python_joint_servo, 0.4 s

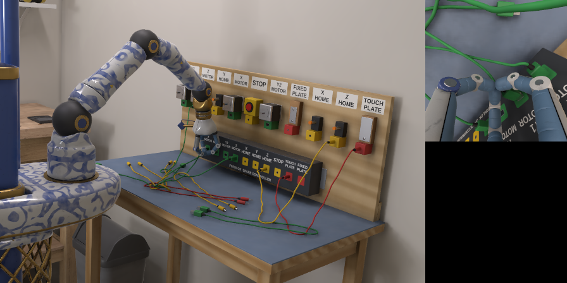R joints -4 43 2 83 -2 42 2, 647 55 70, 20 2 -98, 98 9 20, 1, tips 0 -10 132, 9 2 133, -6 1 133. Torso joints 577. Base. Camera -687 -1415 582, 66 72 -23, 74 -67 7
arm.servo_j([-0.070, 0.754, 0.035, 1.449, -0.037, 0.735, 0.030])
arm.gripper.move(0.001)
arm.move_thumb(0.000, -0.010, 0.132)
arm.move_index(0.009, 0.002, 0.133)
arm.move_middle(-0.006, 0.001, 0.133)
torso.move(0.577)
base.move(0.000, 0.000, 0.000)

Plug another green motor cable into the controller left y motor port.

arm.servo_j([-0.063, 0.782, 0.038, 1.396, -0.035, 0.758, 0.023])
arm.gripper.move(0.013)
arm.move_thumb(0.000, 0.010, 0.116)
arm.move_index(-0.017, -0.010, 0.105)
arm.move_middle(0.020, -0.012, 0.103)
